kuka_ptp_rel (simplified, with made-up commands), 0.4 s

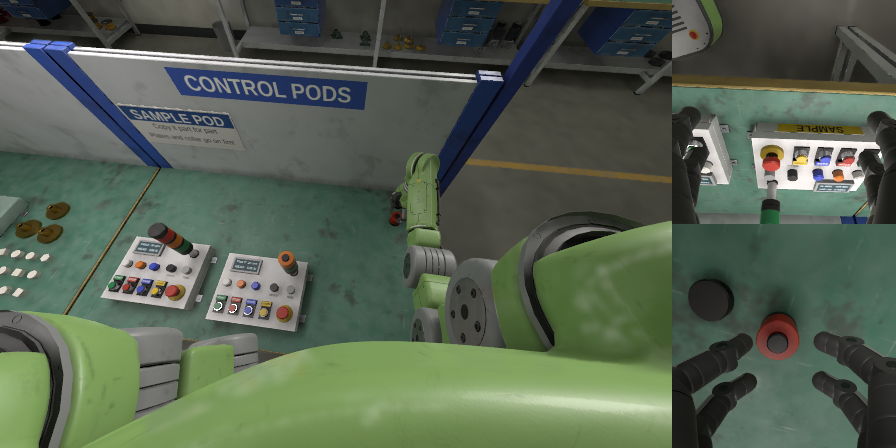R joints 19 -7 56 46 141 117 -60, 495 -337 89, 0 0 -100, -100 -4 0, 48, tips 19 -32 146, 18 32 147, -18 32 146, -18 -32 146. L joints 91 -12 54 71 95 -164 -114, 151 576 184, 31 -9 -95, 28 96 0, 126, tips 18 74 147, 18 -74 147, -18 -74 147, -18 74 147. Torso joints 810. Base. Head -10 62. Camera 95 -10 838, 46 -8 -88, -18 -98 0

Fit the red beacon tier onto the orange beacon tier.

R: PTP_REL {A1 -0.36, A2 3.59, A3 -6.94, A4 -1.61, A5 3.78, A6 -7.23, A7 4.15}
R: GRIP(47.7)
L: PTP_REL {A1 0.01, A2 0.17, A3 -0.15, A4 -0.07, A5 -0.04, A6 0.05, A7 -0.06}
